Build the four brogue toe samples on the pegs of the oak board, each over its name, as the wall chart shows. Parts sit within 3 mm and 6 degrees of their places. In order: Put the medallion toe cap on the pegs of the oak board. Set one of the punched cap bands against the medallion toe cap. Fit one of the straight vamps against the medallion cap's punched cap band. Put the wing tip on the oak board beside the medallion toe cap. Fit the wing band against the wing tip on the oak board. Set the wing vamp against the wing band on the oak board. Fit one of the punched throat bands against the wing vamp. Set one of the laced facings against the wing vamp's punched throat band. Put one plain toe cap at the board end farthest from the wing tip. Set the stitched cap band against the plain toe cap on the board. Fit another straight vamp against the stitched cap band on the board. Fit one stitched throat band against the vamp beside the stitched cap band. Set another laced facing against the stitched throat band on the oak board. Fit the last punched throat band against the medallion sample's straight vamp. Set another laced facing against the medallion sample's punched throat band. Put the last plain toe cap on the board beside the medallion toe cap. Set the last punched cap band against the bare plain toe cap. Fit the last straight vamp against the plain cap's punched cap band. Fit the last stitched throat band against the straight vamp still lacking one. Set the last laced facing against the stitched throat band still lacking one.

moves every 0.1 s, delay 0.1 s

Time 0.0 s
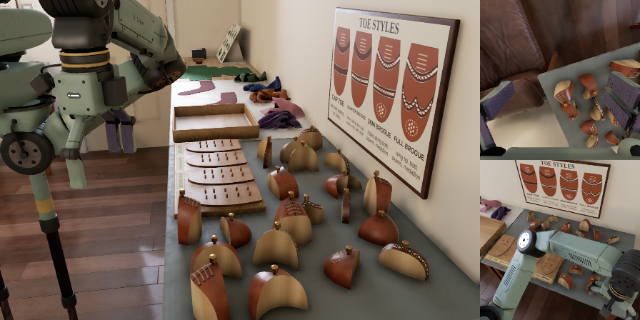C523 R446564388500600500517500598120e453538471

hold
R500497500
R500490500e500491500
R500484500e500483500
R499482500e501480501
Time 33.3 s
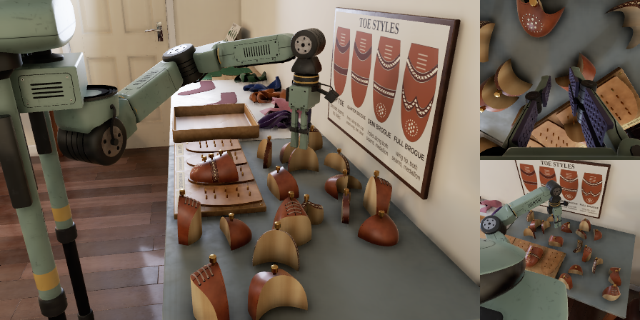C523 R541595501499600500444499417026e457551537

R558507489501522499500
R548513490501518499500
R535519493500513498500
R519523498500507498500
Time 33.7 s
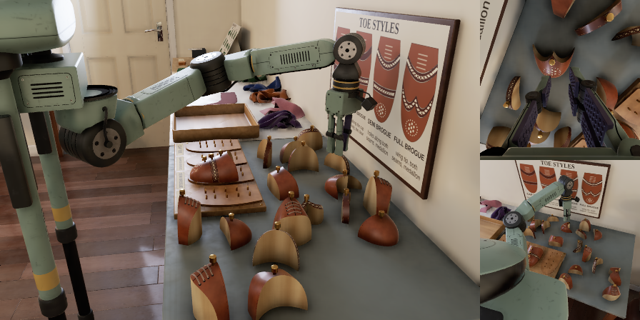C523 R563599496499600500422499437026e477555522

R507519500
R502510501
R500503500
hold
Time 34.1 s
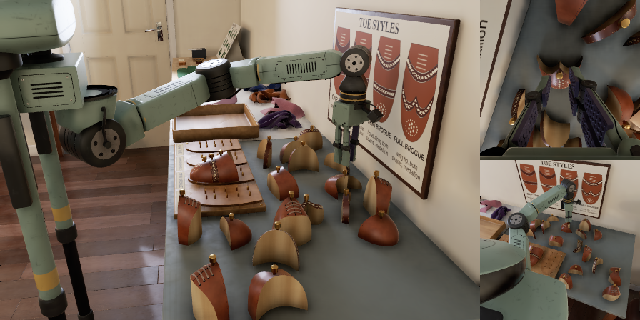C523 R566605496500600500420500440026e481558520

hold
R500507501500501500500
R500513501
R500516501
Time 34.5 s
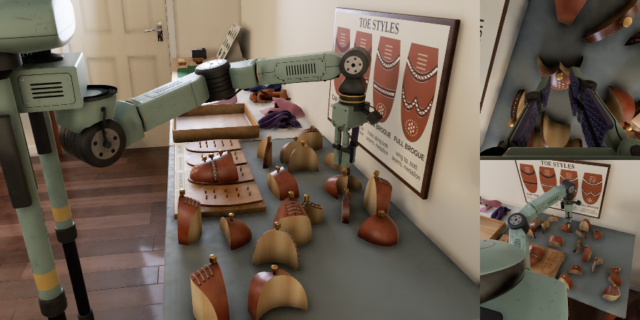C523 R566607496500600500420500440026e480559521

R500515501
R499512501
R500508501
R500504500
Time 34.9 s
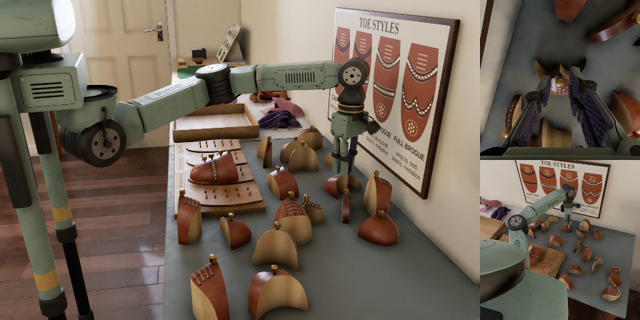C523 R566613496500600500420500441026e480562522

R500501500500501500500
R500500500
hold
R500500500500500500474
hold
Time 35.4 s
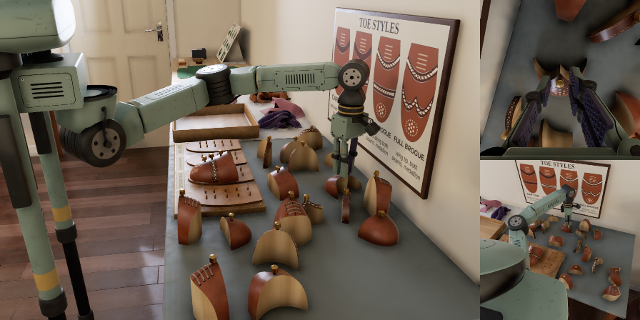C523 R566613496500600500419500441026e480563522

hold
hold
hold
hold
